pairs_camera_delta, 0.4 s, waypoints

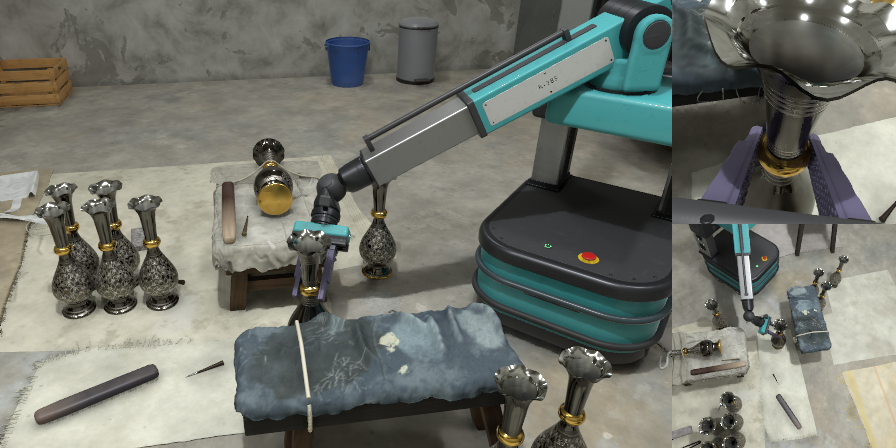R -60 156 1297, -19 90 -39, -97 -11 21, 47. Camera 1023, 0 -87 -48

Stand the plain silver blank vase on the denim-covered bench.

position x=+0 y=-53 z=-30 rotation rx=-0.4 ry=-0.1 rz=+0.2 grip=-10
